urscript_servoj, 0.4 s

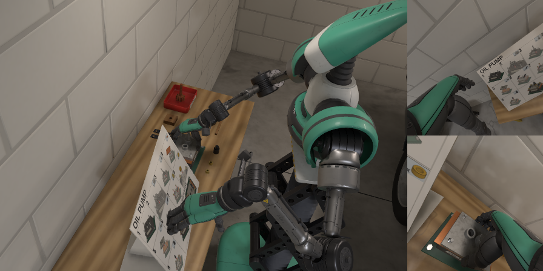R joints 32 33 -56 112 10 -88 68, 446 -89 71, -2 0 -100, 98 -19 -2, 84, tips 16 -1 124, 21 98 125, 4 98 125, -13 99 122, -27 94 107. L joints 2 57 41 118 66 -101 4, 373 465 342, 0 0 -100, -100 0 0, 96, tips 15 12 123, 21 -106 124, 4 -106 125, -13 -107 122, -28 -104 102. Torso joints 370. Base. Camera 390 1023 1132, 0 -74 -67, -99 -9 11
servoj([0.5565, 0.5675, -0.9804, 1.9614, 0.1727, -1.5293, 1.1927]) # right
rq_move(31) # right
set_thumb([0.016, -0.001, 0.124]) # right
set_index([0.021, 0.098, 0.125]) # right
set_middle([0.004, 0.098, 0.125]) # right
set_ring([-0.013, 0.099, 0.122]) # right
set_little([-0.027, 0.094, 0.107]) # right
servoj([0.0293, 0.9876, 0.7167, 2.0538, 1.1548, -1.7665, 0.0679]) # left
rq_move(0) # left
set_thumb([0.015, 0.012, 0.123]) # left
set_index([0.021, -0.106, 0.124]) # left
set_middle([0.004, -0.106, 0.125]) # left
set_ring([-0.013, -0.107, 0.122]) # left
set_little([-0.028, -0.104, 0.102]) # left
set_torso([0.370])
set_base([0.000, 0.000, 0.0000])

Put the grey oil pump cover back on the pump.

servoj([0.5557, 0.5676, -0.9804, 1.9605, 0.1744, -1.5298, 1.1919]) # right
rq_move(21) # right
set_thumb([0.015, -0.003, 0.124]) # right
set_index([0.021, 0.101, 0.125]) # right
set_middle([0.004, 0.101, 0.125]) # right
set_ring([-0.013, 0.101, 0.122]) # right
set_little([-0.027, 0.096, 0.106]) # right
servoj([0.0290, 0.9871, 0.7177, 2.0545, 1.1549, -1.7671, 0.0677]) # left
set_base([0.000, 0.000, 0.0001])
